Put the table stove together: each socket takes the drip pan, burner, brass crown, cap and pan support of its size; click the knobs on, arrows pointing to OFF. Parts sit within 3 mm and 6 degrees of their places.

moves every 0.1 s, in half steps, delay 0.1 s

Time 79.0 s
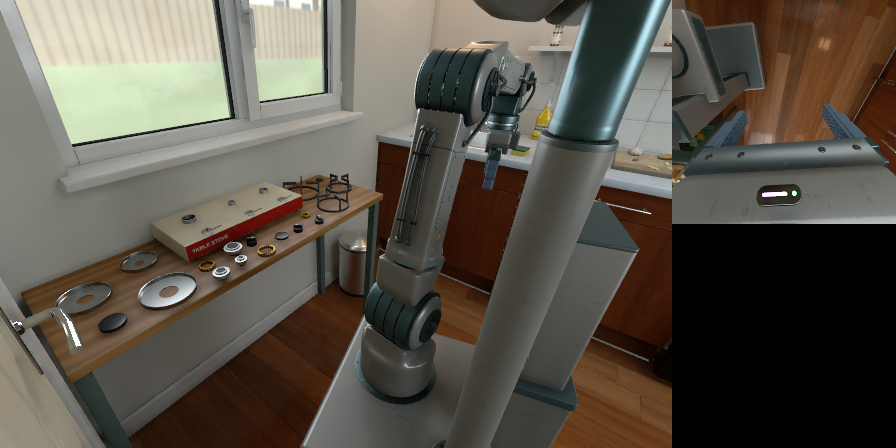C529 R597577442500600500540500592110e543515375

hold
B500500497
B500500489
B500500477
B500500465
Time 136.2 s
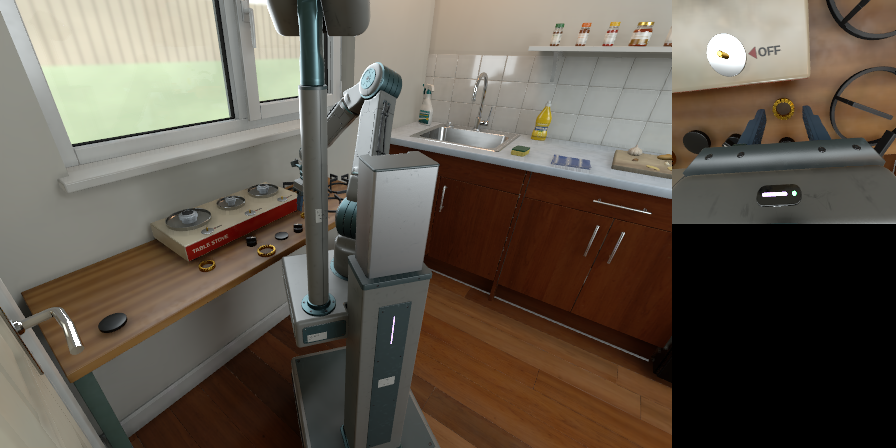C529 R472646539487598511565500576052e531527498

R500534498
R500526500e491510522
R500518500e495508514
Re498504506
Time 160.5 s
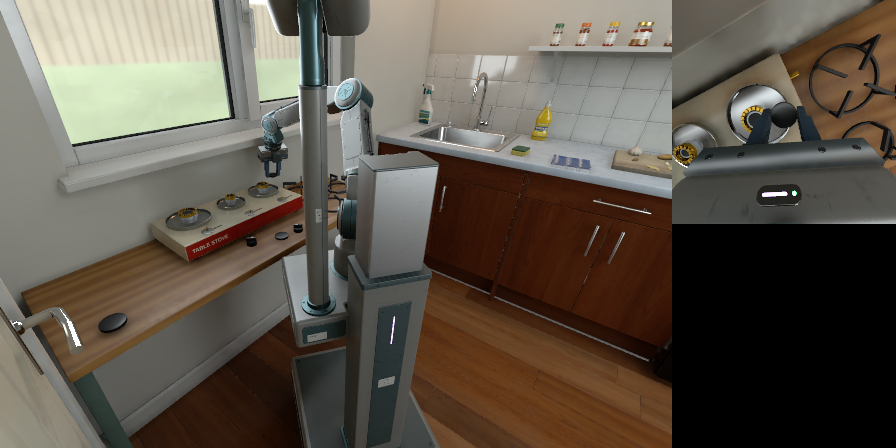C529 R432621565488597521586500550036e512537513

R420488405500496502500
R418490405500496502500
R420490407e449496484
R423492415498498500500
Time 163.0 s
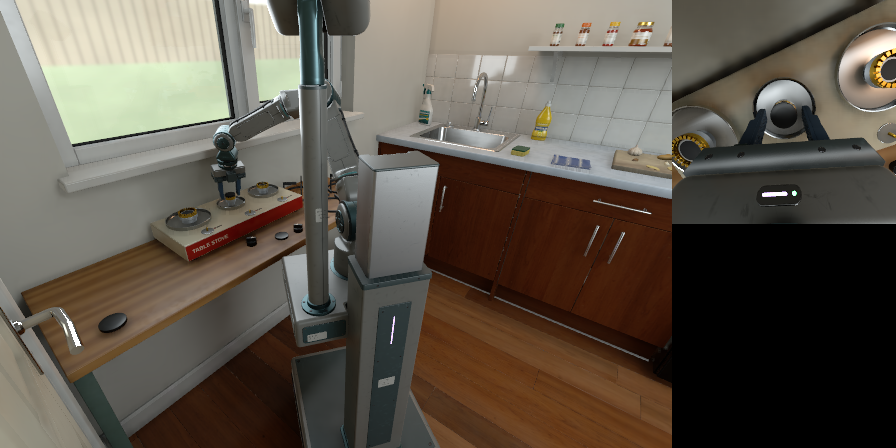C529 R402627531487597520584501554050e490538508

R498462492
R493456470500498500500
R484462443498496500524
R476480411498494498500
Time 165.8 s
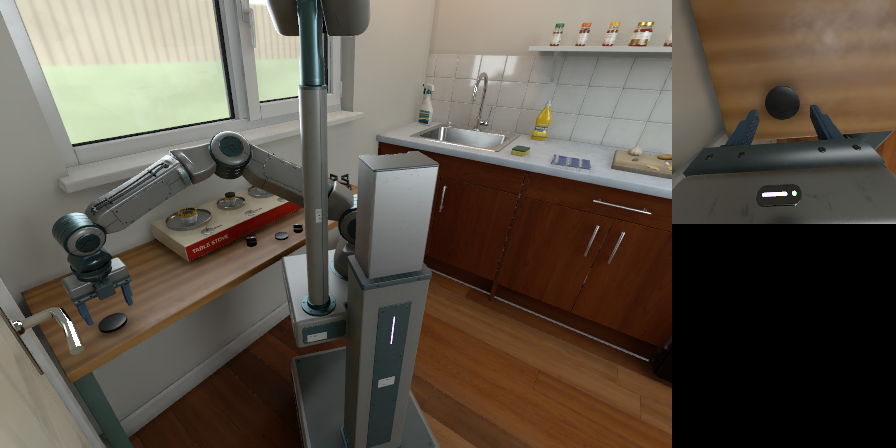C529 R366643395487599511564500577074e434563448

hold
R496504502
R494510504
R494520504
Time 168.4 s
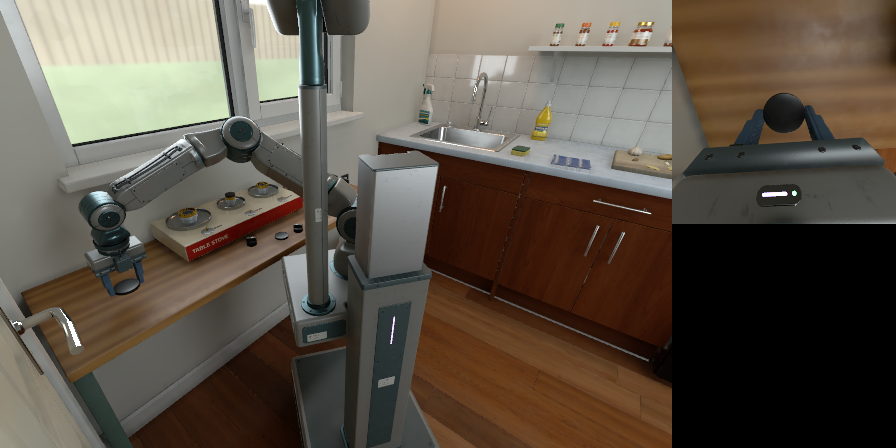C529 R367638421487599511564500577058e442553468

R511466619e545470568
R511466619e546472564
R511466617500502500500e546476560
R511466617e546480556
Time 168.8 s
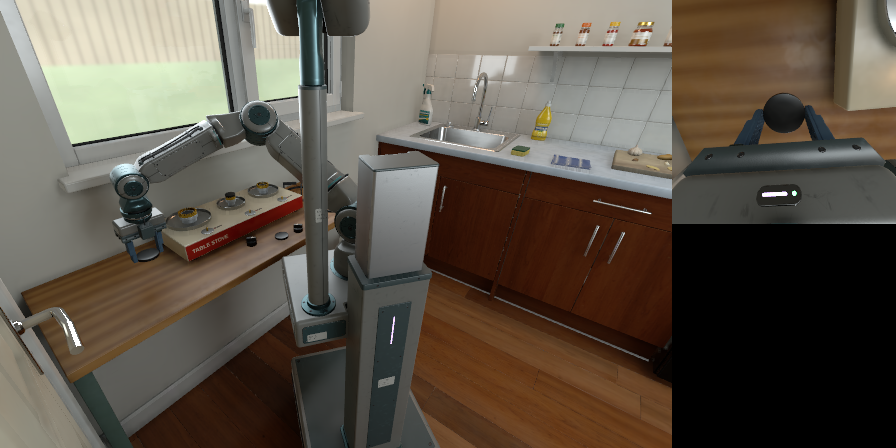C529 R370630446487599511565500576058e452547483

R511466619e546484552
R513466619e544488550
R513466619e542492546
R511468617e538496544
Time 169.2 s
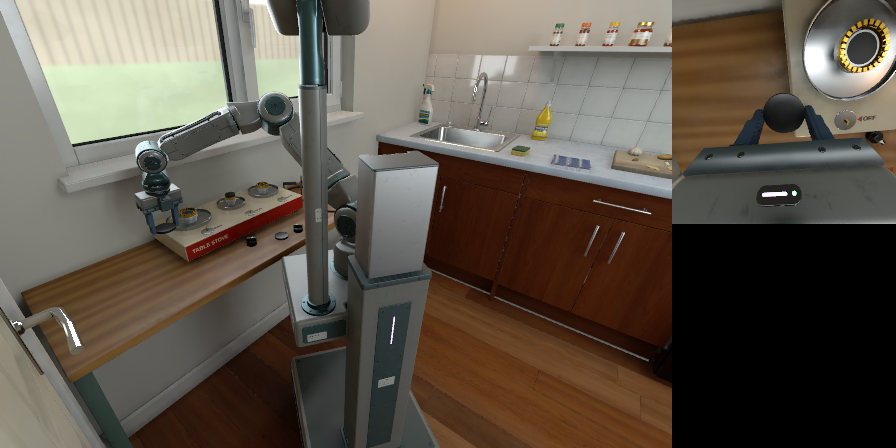C529 R372623472487599511565500576058e461544494

R512472609500502500500e532500539
R510476598
R507484572
R504490544
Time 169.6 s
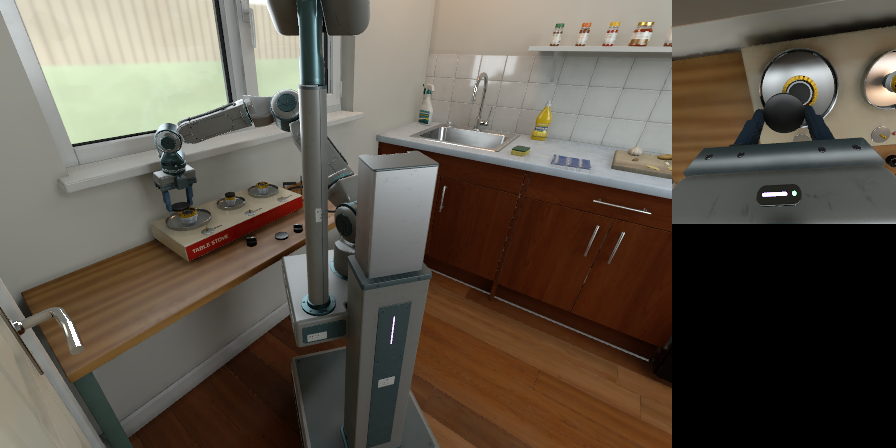C529 R375618494487599510566500575058e467545501

R503494520
hold
hold
hold
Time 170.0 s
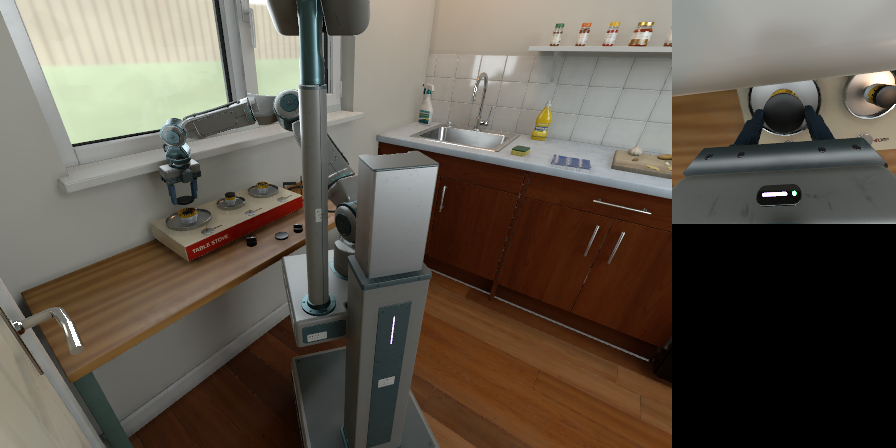C529 R375617498487599511566500576058e468545502

hold
R500512498
R500526498
R500532500
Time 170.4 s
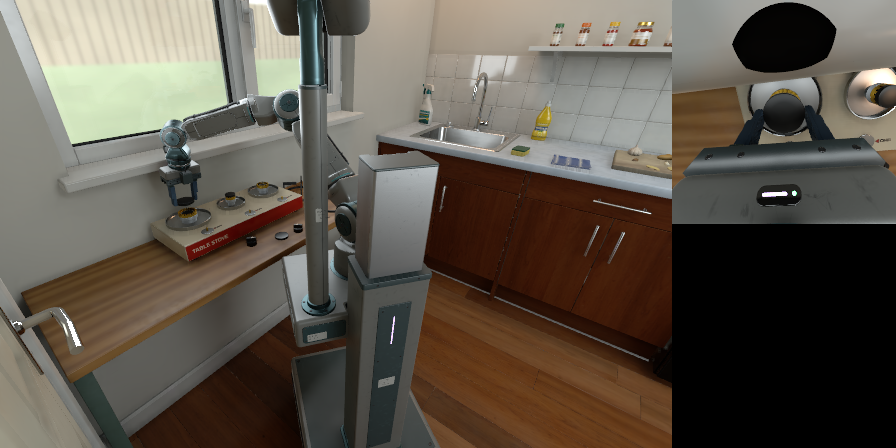C529 R375620498487599511566500575058e467545502

R500530500
R500524500
R500518500
R502510500
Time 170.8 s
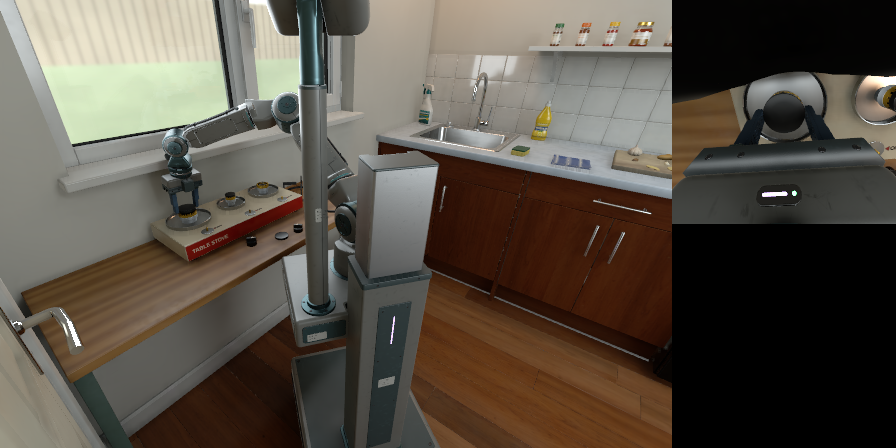C529 R375625498487599511566500575058e466547503

R500506500500500500514
R500504500
hold
hold
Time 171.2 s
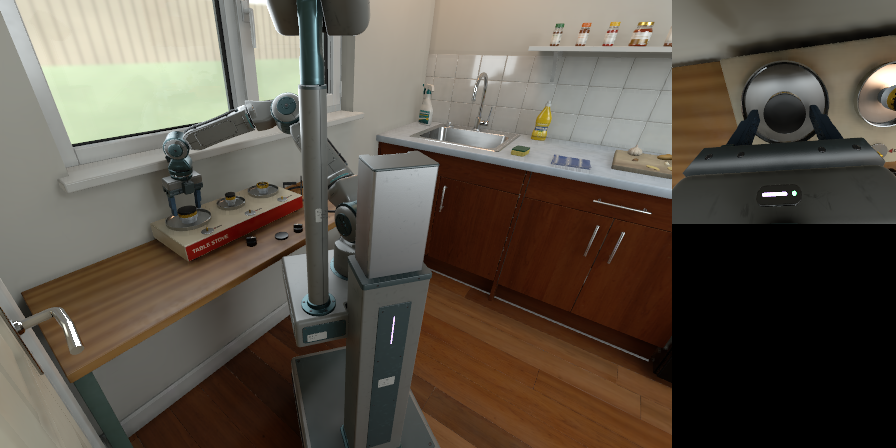C529 R375626498487599511566500575072e466547503

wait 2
R504478500e510496502
R514460501500504500500
R544456500500518500500
R574466501500532500491
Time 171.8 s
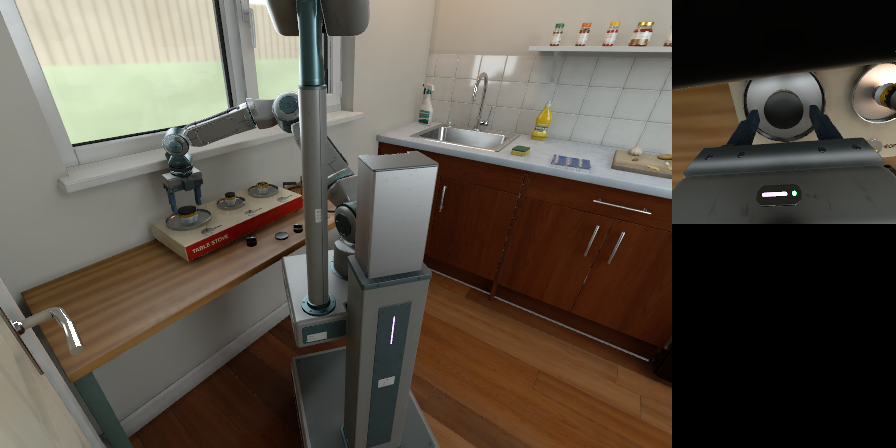C529 R377621498488599511568500574072e471543502

R604486502500542502500
R622508501500548500500e589434468
R630522501498552500500e584440459
R628528503498552500500e576446447
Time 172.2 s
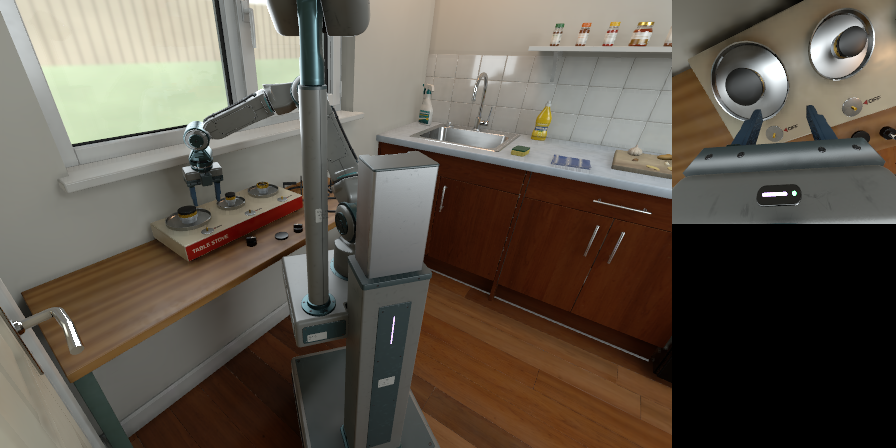C529 R401620498491598515588501548063e489529494

R628530501500552498500e568452439
R628532501500552498500
R626536501500550498500
R622542501500548498500
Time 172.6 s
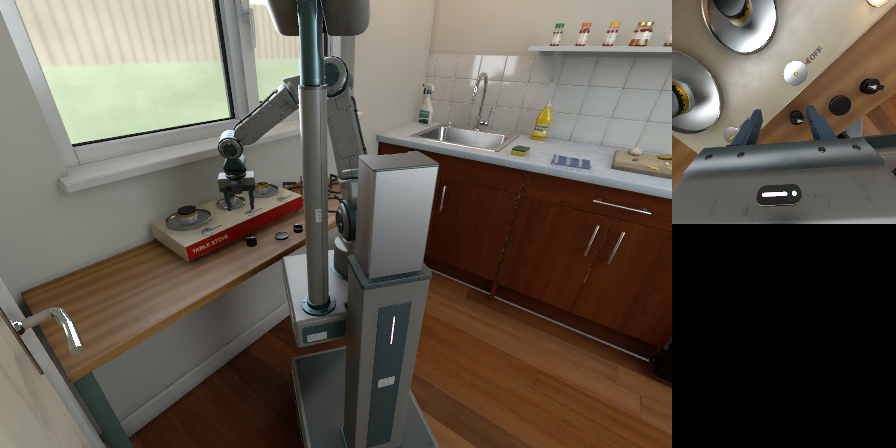C529 R429627499498598517600501509063e503519479

R608554500498544500500
R590564502498536500500
R562554502500526498500
R536534499500514498500
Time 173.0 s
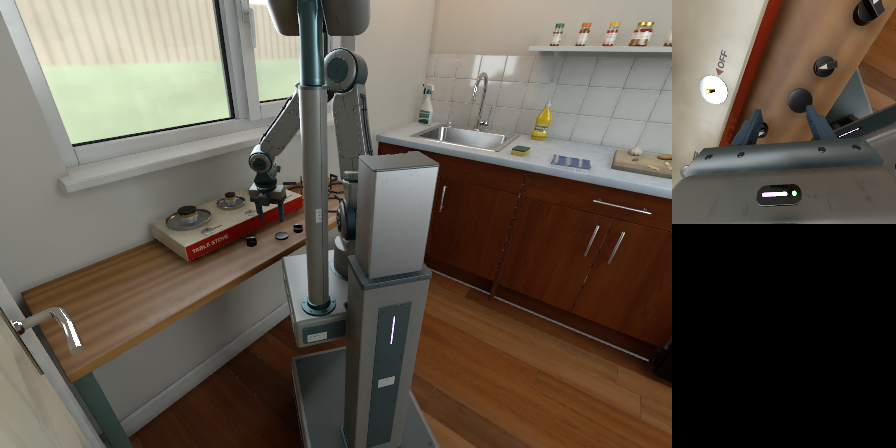C529 R451639499503599517598501479063e506517473

R516516499500506500500
hold
hold
hold
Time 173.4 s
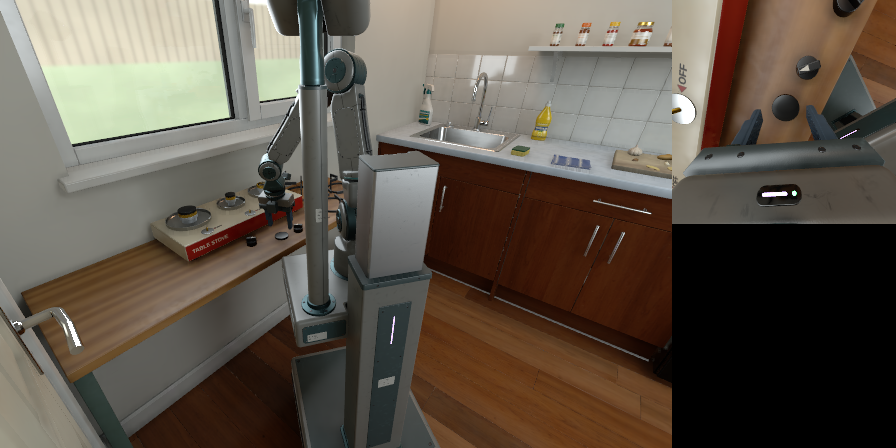C529 R454642499504599517597501474063e505517474

R500516498
R502530494
R502538496500500498500e480514541
R502536496e480516541
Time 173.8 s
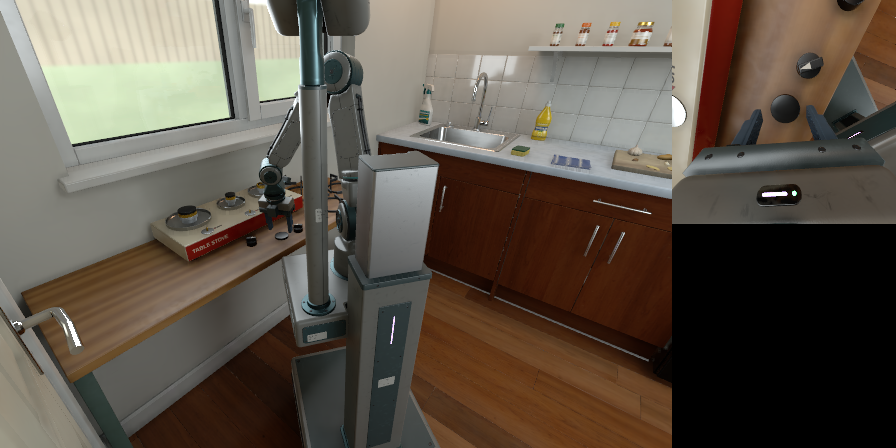C529 R454648498504598517597500475063e502519479

R502530498
R502518498
R500508500
hold
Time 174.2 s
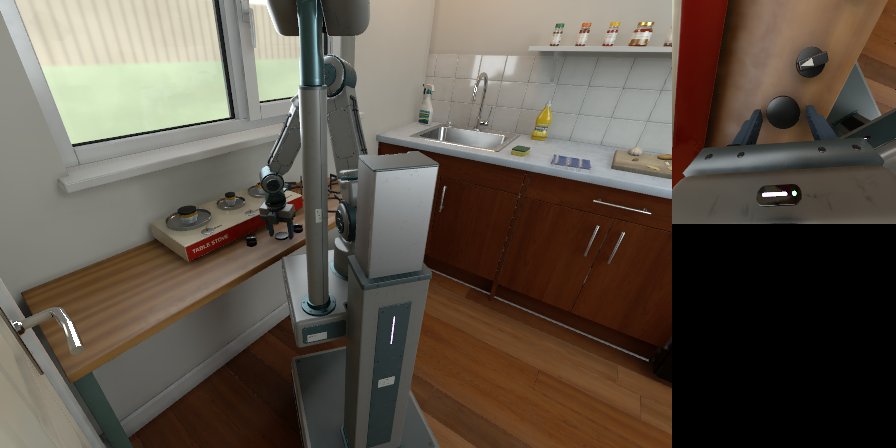C529 R455652498505598517597500474063e499521484

hold
R500500500500500500476
hold
hold
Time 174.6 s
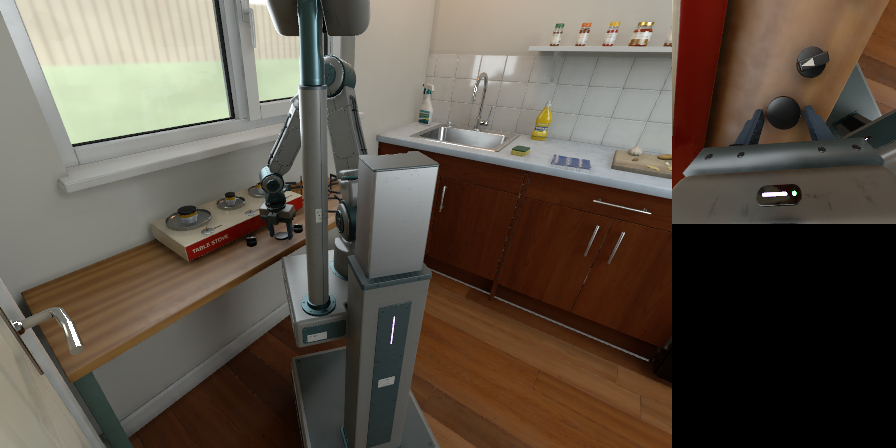C529 R454652498505598517597500475048e499521484

hold
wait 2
R500482502500498500500
R498462510500496500500
R489440530500486500500
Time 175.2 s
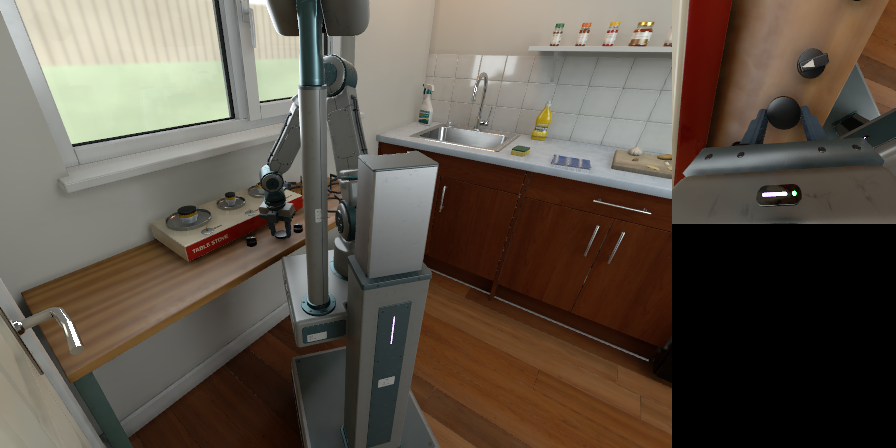C529 R454648499504598517597500476047e502520481

R478424553500474500500
R471422573500466500500
R465430585502460500500
R460446594502454500500
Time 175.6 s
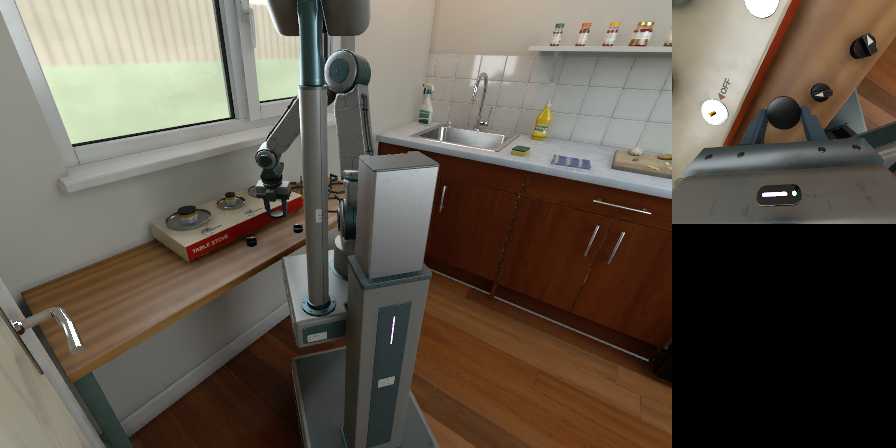C529 R448633513500598517600500500047e509518478

R458458600500450500500e519524577
R458466604500450500500e518534591
R458470606502450500500e514542591
R456470604502448502500
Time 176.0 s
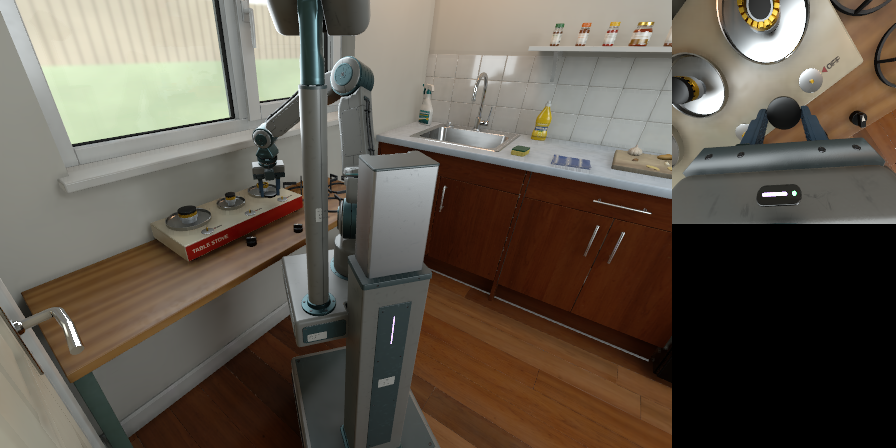C529 R438625535494599516593500537047e513525496

R456470602502450502500
R462472595502454500500
R465476581502458500500
R476484559502470500500e494540548
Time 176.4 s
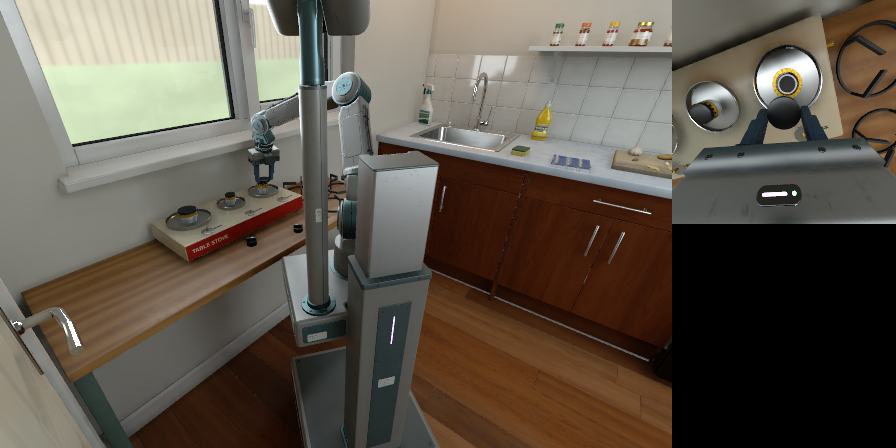C529 R429618556488599513574500567047e512536512

R485490535502482500500
R493494516
hold
R500500500500500500500
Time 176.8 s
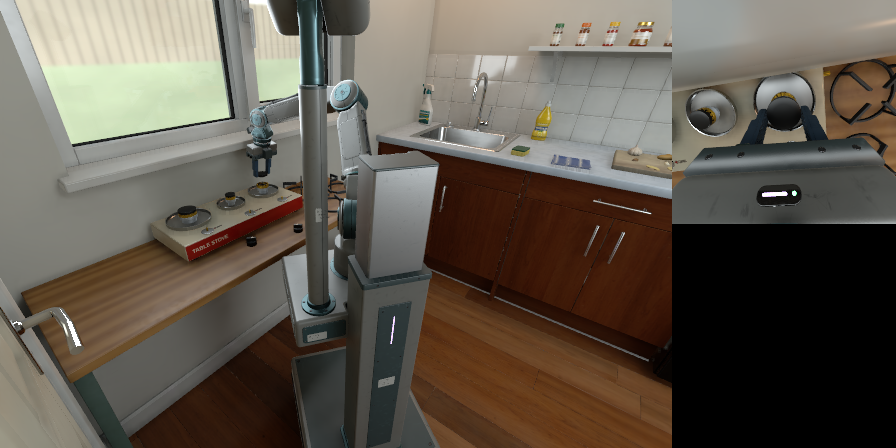C529 R427617561487598512568500573047e511540516

hold
R500502498
R500512498
R500526498
R500532500498500500500
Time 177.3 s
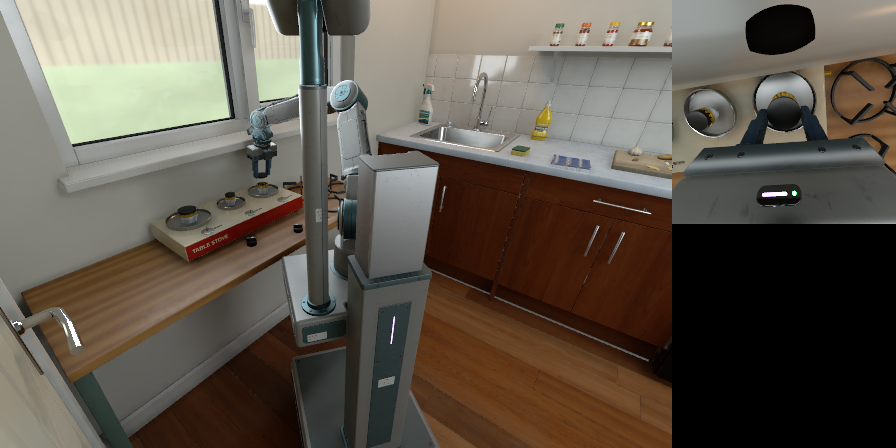C529 R427620561487598512569500573047e511540517

R500530500
R500524498
R500518498
R500512500
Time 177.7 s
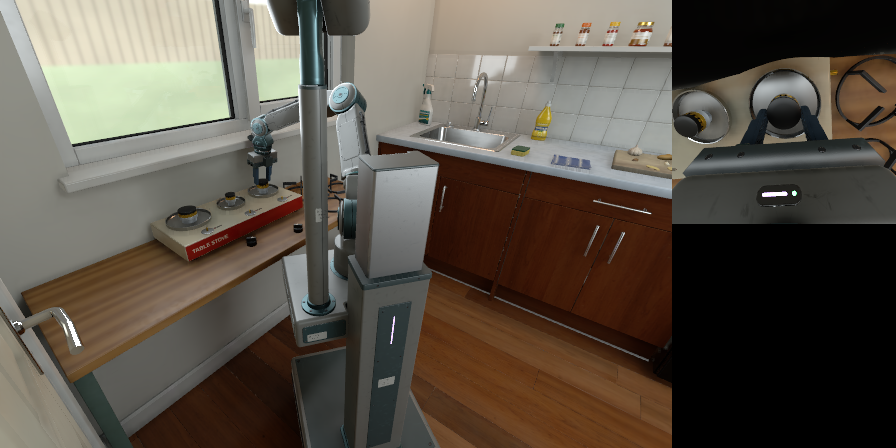C529 R427626560487599511568500573047e510542519

R500508500500500500514
hold
hold
hold
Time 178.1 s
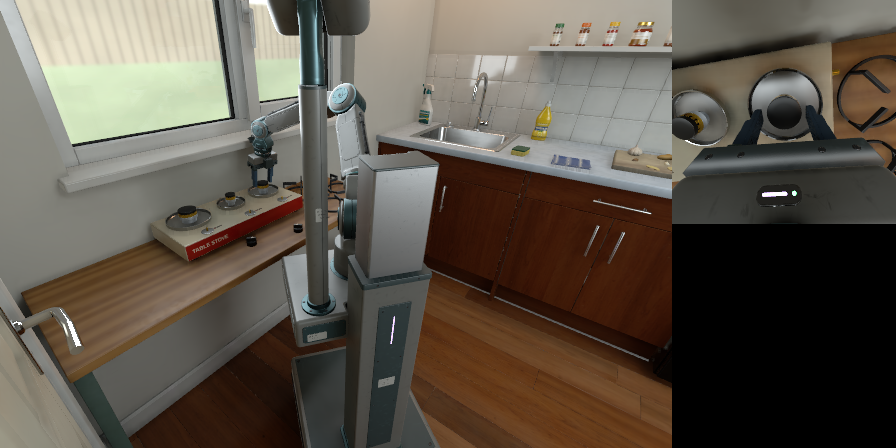C529 R427627560487599511568500573061e510542519

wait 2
R504480502
R512460506
R537458521e532492493
R565468539498500500461
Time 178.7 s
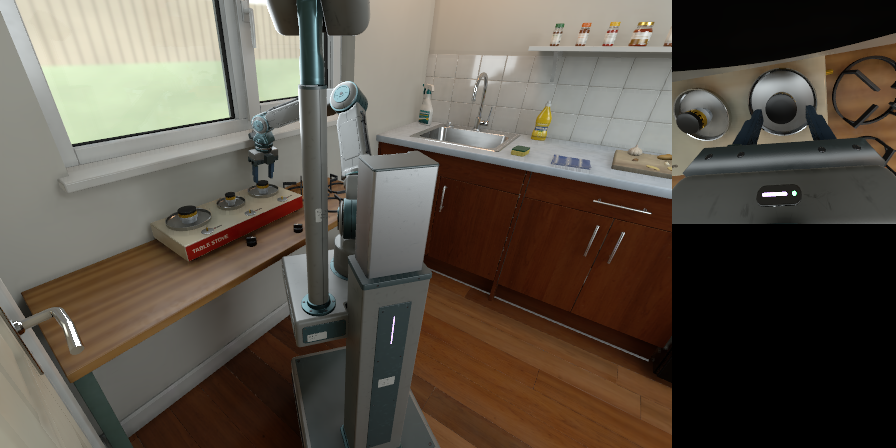C529 R430620562487599512568500573061e513541517

R592488556498500498500
R606504562498500498500
R612518564498502498500e564514509
R613522567498502496500e562522512
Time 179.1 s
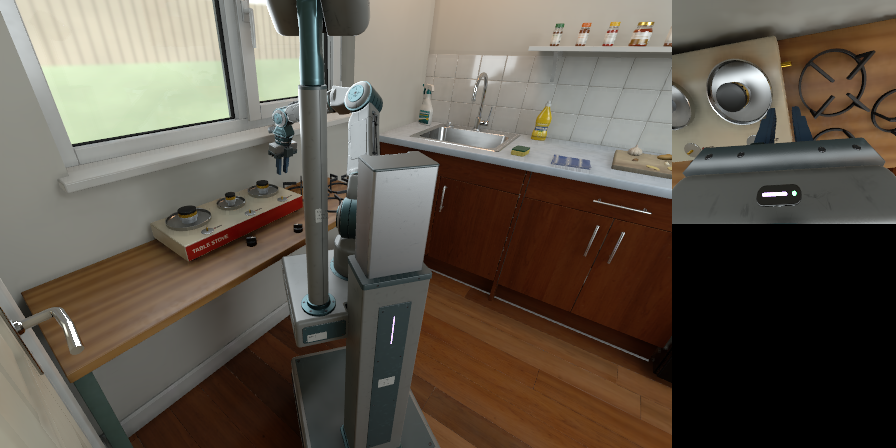C529 R452620575489599510569501572022e526542518

R611522566498500496500
R612522564498500498500
R612524564498500498500
R612524564498502496500e545534516
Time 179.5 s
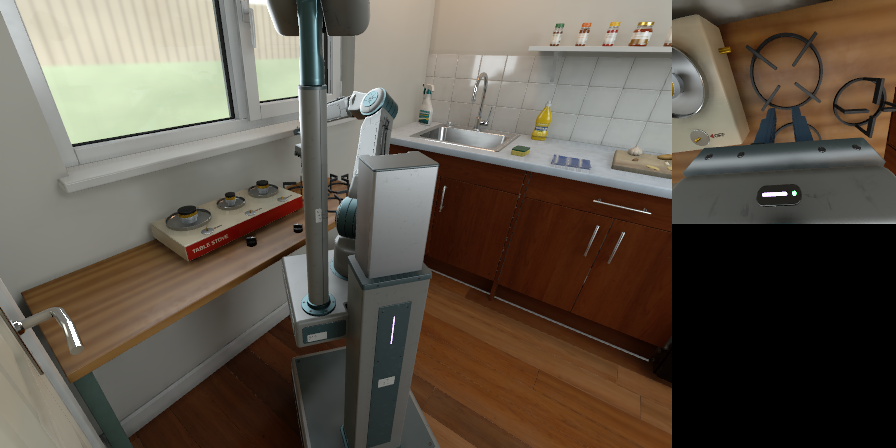C529 R476625589490599508569501573022e538547521

R612524564498502496500e543538518
R610522564e539540518
R604520560498500498500e531540519
R596520554498502496500e525540519
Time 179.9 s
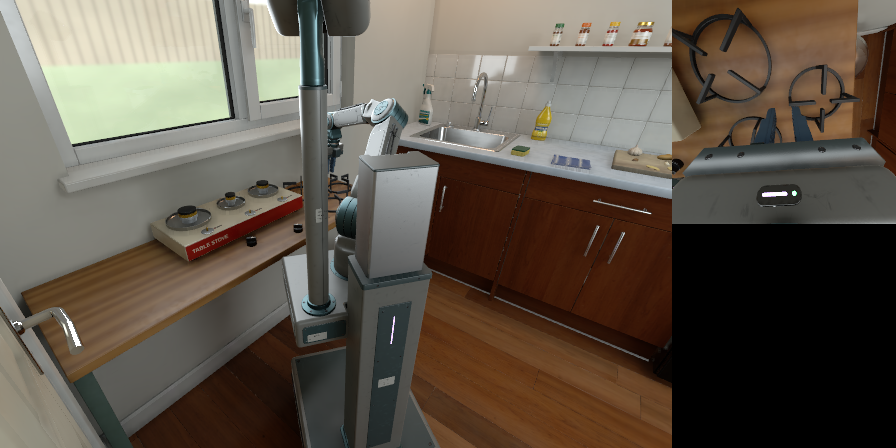C529 R500630603492599506569501572022e546556525

R570516541
R543510526
R518502511
hold
